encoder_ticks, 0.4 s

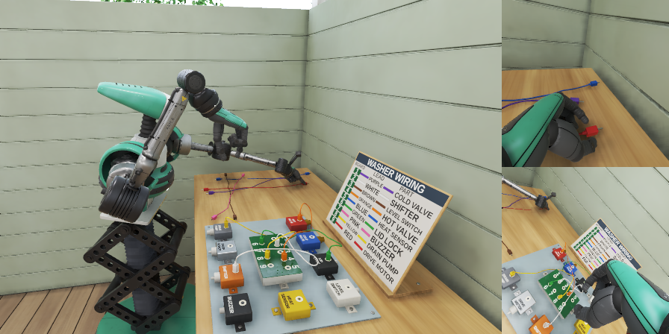R joints 100 73 -32 93 100 -110 -5, 417 -388 378, 1 0 -100, 85 52 1, 15, tips 15 26 125, 15 68 125, 7 44 74, -10 40 66, -21 39 59. L joints 83 25 -79 54 20 -80 150, 760 315 24, 70 9 -71, 13 -99 0, 15, tips 15 -25 124, 15 -68 125, 7 -43 74, -10 -40 66, -21 -40 59. Torso joints 206. Base. Camera 465 -1147 594, 1 95 -32, 100 -1 0
3181,2877,1680,3107,3187,797,1987,15,15,26,125,15,68,125,7,44,74,-10,40,66,-21,39,59,2992,2336,1144,2661,2271,1137,3751,15,15,-25,124,15,-68,125,7,-43,74,-10,-40,66,-21,-40,59,206,0,0,2048

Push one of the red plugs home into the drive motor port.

3181,2877,1680,3106,3187,797,1987,15,15,26,125,15,68,125,6,44,74,-10,40,66,-21,39,59,2986,2321,1143,2632,2265,1156,3754,15,15,-25,124,15,-68,125,7,-43,74,-10,-40,66,-22,-40,59,206,0,0,2048
